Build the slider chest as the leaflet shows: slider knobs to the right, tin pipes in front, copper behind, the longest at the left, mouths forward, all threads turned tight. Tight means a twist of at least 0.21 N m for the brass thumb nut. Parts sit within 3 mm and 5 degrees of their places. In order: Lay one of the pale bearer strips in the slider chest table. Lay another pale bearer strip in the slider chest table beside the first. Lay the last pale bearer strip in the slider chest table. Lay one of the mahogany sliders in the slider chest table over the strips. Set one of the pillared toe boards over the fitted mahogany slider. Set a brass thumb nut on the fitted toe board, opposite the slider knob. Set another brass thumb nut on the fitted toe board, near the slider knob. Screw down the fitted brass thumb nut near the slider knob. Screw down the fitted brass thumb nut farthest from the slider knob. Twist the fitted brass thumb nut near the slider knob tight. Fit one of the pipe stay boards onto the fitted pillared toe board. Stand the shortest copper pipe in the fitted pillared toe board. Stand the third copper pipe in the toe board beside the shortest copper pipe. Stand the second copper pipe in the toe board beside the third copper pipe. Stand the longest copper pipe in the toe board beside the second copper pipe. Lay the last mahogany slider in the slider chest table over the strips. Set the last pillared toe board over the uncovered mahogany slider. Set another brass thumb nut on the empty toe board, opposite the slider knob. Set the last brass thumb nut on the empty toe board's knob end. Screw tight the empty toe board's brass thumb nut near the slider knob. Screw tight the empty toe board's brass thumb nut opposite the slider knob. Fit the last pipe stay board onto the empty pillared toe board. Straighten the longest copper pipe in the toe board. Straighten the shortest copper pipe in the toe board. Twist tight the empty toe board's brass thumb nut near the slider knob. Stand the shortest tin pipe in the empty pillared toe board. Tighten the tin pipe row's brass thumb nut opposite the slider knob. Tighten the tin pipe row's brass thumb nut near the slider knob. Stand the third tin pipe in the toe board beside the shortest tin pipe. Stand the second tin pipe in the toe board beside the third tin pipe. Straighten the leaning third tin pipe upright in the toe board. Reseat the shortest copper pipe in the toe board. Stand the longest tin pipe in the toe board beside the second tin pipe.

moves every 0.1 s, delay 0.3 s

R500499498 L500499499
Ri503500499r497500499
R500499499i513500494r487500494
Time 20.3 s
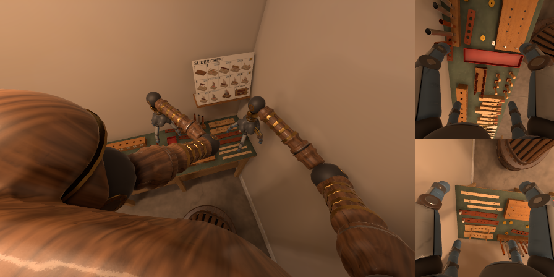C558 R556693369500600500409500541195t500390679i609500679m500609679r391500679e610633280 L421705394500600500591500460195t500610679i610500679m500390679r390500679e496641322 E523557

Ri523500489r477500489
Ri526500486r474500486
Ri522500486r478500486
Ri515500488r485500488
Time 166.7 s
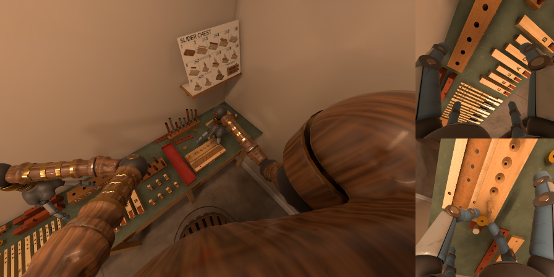C557 R510719387493600498475500597033t500472678i635500666m501525678r366500667e574664303 L320685283500600500591500541195t500610679i610500679m500390679r390500679e420635297 E475556

R502477498r496500497
R502478498e505495510
R501488498e504496508
hold
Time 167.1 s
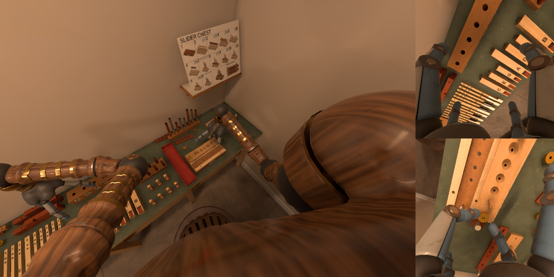C557 R511714386493600499475500597034t500473679i645500658m500527679r356500659e575664303 L320685283500600500591500541195t500610679i610500679m500390679r390500679e420635297 E475556

hold
R485489487501495499500t500503500m500498500
R470479475501489499500t500505500m500495500
R461481468501486499500t500506500e492497511
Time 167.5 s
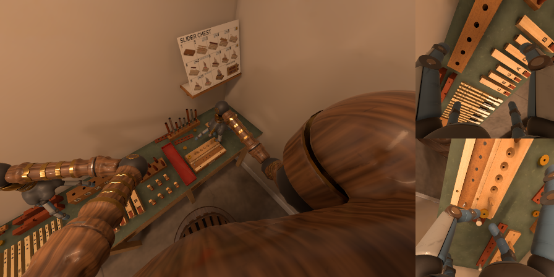C557 R511710386493600499475500597034t500473679i645500658m500527679r354500657e576663304 L320685283500600500591500541195t500610679i610500679m500390679r390500679e420635297 E475556

R459487468501486498500m500495500e501489521
R459493468501486498500t500505498i499500501m500493497r501500501e508480533
R459496468500486499500t500501500i501500500m500498500r501500500e509474541
R459499467500486499500m500499500e503470545
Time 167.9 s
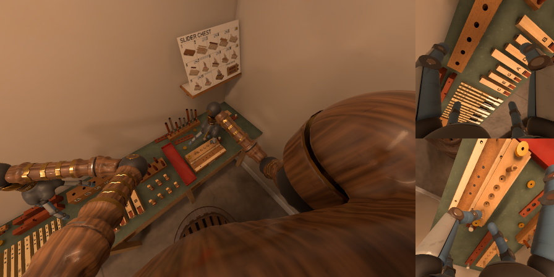C557 R498703376495600499460499592024t500479679i645500658m500523679r354500657e574663306 L320685283500600500591500541195t500610679i610500679m500390679r390500679e420635297 E475556

R460502467500486499500r499500499e495470544
R464508470499487500500r495500496e485481531
R468515475499488500500i502500498r495500496e479495515
R478525485500490500500i502500498e483501505
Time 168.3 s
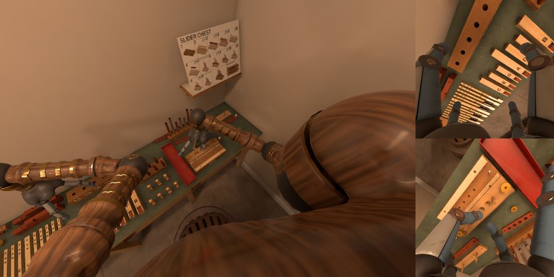C557 R480702362499600501442499581020t500480679i646500658m500520679r358500661e577653322 L320685283500600500591500541195t500610679i610500679m500390679r390500679e420635297 E475556

R489530494500492500500
R497527500500495500500
R500520500i503500497
R501511500
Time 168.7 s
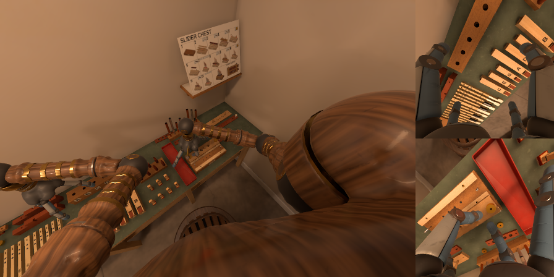C557 R469711354500600500429500570020t500480679i644500659m500520679r355500658e570648331 L320685283500600500591500541195t500610679i610500679m500390679r390500679e421635297 E475556

hold
hold
R500499499
R499499500
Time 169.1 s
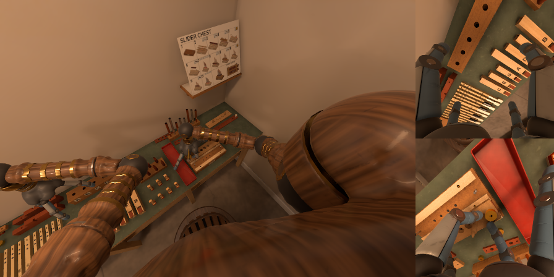C557 R468718354501600500427500568020t500480679i644500660m500520679r355500659e569650329 L320685283500600500591500541195t500610679i610500679m500390679r390500679e420635297 E475556

R495499502
R491499503
R490499494
R491499484
R485500481
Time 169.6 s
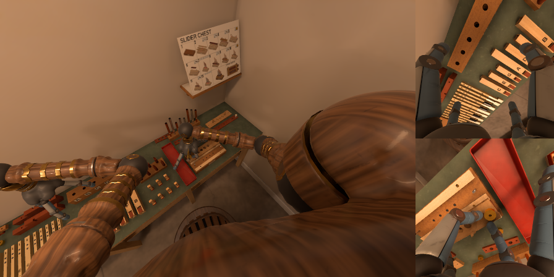C557 R467718355500600500427500568020t500480679i644500660m500520679r355500659e568650330 L320685283500600500591500541195t500610679i610500679m500390679r390500679e420635297 E475556

R482500484t500506497
R495499485t500508496
R511499485t500508496e513502494
R515499498t500503499
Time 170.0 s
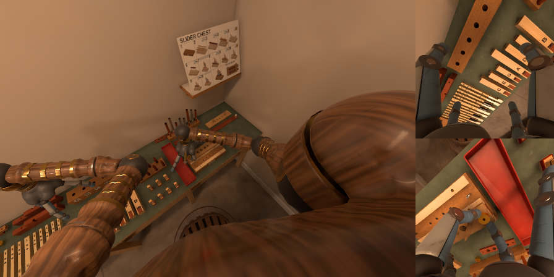C557 R463718351501600500427501568025t500475681i644500660m500520679r355500659e564651329 L320685283500600500591500541195t500610679i610500679m500390679r390500679e420635296 E475556

R512499512t500499501
R515500515
R518500513t500498501
R506500515
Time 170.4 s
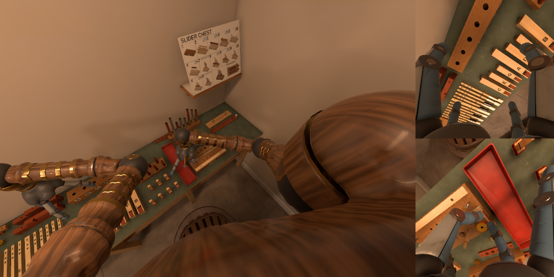C557 R464718347500600500427500568018t500483678i644500660m503520679r355500659e567652328 L320685283500600500591500541195t500610679i610500679m500390679r390500679e421635297 E475556

R490500514m494491496
R486499501m498496498
R489499486m500499500
R485499482t500504498
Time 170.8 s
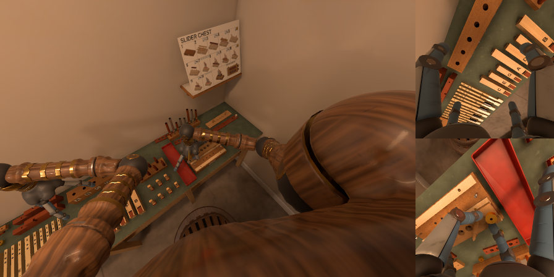C557 R468718353500600500427500568022t500481679i644500660m501523680r355500659e569650328 L320685283500600500591500541195t500610679i610500679m500390679r390500679e420635297 E475556

R482499485t500506497
R495499485t500508496e498502498
R511500485t500508496e513502494
R516500498t500503499
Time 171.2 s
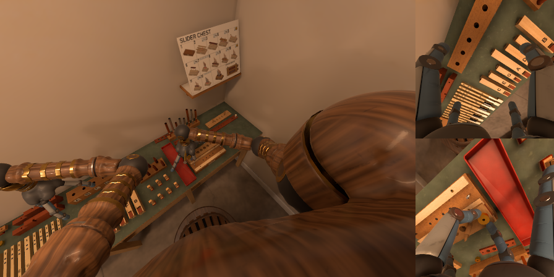C557 R462718351501600500427501568025t500474681i644500660m499519679r355500659e564651329 L320685283500600500591500541195t500610679i610500679m500390679r390500679e420635297 E475556

R512499512t500499501
R515499516
R518500514t500498501m495498499
R506500514m494494497
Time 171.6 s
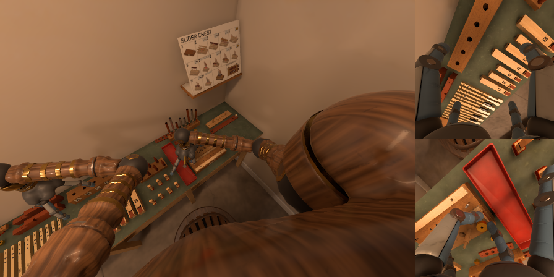C557 R464718347500600500427500568018t500483677i644500660m502520679r355500659e567652328 L320685283500600500591500541195t500610679i610500679m500390679r390500679e421635297 E475556

R490499514m495491496
R486499501m498496498
R489500486m500499500
R485500482m501501501
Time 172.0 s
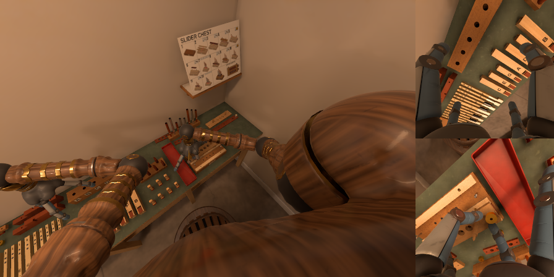C557 R468718353500600500427500568022t500481679i644500660m501522680r355500659e569650328 L320685283500600500591500541195t500610679i610500679m500390679r390500679e420635297 E475556

R482499485t500506498e486501502
R495499485t500508496e498502499
R511499485t500508496e513504493
R515499498t500503499e514501495
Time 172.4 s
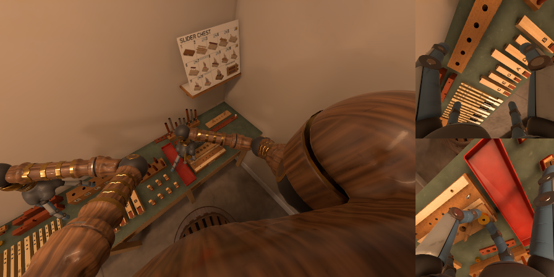C557 R462719351501600500427501568025t500474681i644500660m499519679r355500659e564651329 L320685283500600500591500541195t500610679i610500679m500390679r390500679e420635297 E475556

R512499512t500499501e508496502
R515500516t500498501e510495503
R518500513m495498499e512496501
R506500514m494493497e501496505
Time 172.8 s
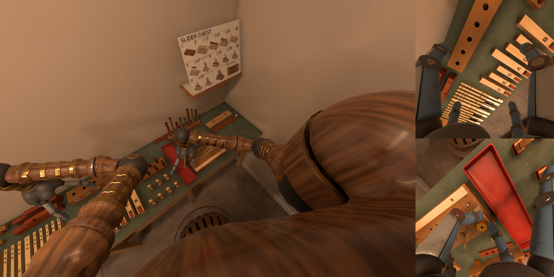C557 R464718347500600500427500568018t500483678i644500660m502520679r355500659e567652328 L320685283500600500591500541195t500610679i610500679m500390679r390500679e421635297 E475556

R490499514m495491495e486495510
R486499501m498496498e484499507
R489500486m500499500e490503500
R485500482m502501501
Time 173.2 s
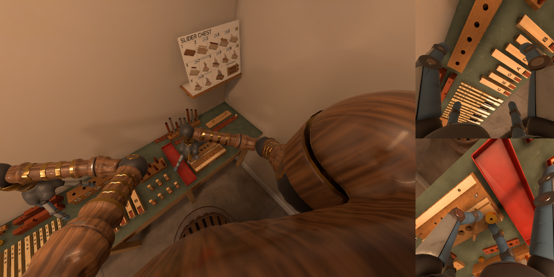C557 R468718353500600500427500568022t500481679i644500660m500522680r355500659e570650328 L320685283500600500591500541195t500610679i610500679m500390679r390500679e420635297 E475556

R482499486t500505498
R495499485t500508497
R511499485
R515499498t500503499
